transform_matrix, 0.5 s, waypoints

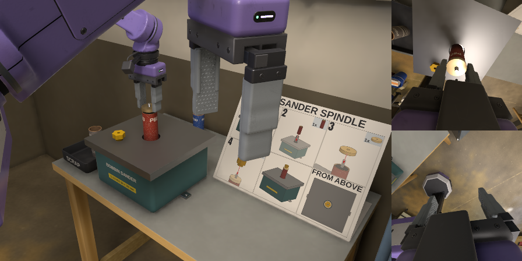R 405 -425 476, 0 0 -100, 0 -100 0, 94. L 482 165 251, 0 0 -100, 55 -83 0, 44. Base. Camera 254 -694 624, 35 82 -46, 92 -39 1
right matrix: 1.000 0.000 0.000 0.405 0.000 -1.000 0.000 -0.425 0.000 0.000 -1.000 0.476; gripper: 0.094
left matrix: 0.834 0.552 0.004 0.482 0.552 -0.834 0.000 0.165 0.003 0.002 -1.000 0.251; gripper: 0.044
base: 0.000 0.000 0.000

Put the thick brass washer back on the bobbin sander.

left matrix: 0.834 0.552 0.004 0.482 0.552 -0.834 0.000 0.165 0.003 0.002 -1.000 0.246; gripper: 0.034
